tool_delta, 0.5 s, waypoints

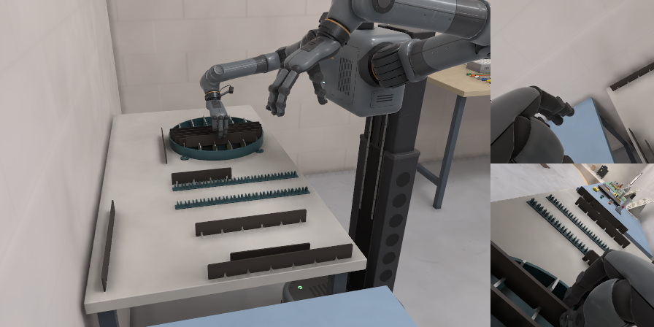R -98 641 1589, 0 100 -6, 30 -6 -95, 0, tips 17 40 123, 24 55 125, 6 54 125, -13 42 56. L 109 271 844, 0 100 -1, 91 1 41, 96, tips 17 13 122, 29 -106 123, 6 -107 125, -18 -107 121. Base. Camera 725, 0 44 90, 100 0 0

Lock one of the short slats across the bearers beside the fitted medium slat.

R500499512499501500500t504527487i499486494m500487493r500500500 L500501500
